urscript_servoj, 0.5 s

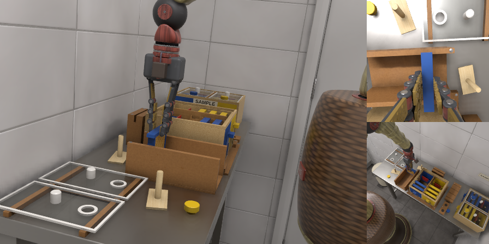R joints 6 21 36 95 0 27 -90, 558 -54 120, 1 0 -100, 99 -11 1, 19. Torso joints 388. Base. Camera 384 802 349, 13 -96 -24, -98 -15 11
servoj([0.1045, 0.3734, 0.6312, 1.6518, 0.0061, 0.4736, -1.5701])
rq_move(218)
set_torso([0.388])
set_base([0.000, 0.000, 0.0000])

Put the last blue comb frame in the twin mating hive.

servoj([0.1053, 0.2507, 0.5647, 1.6961, 0.0047, 0.6236, -1.5694])
rq_move(231)
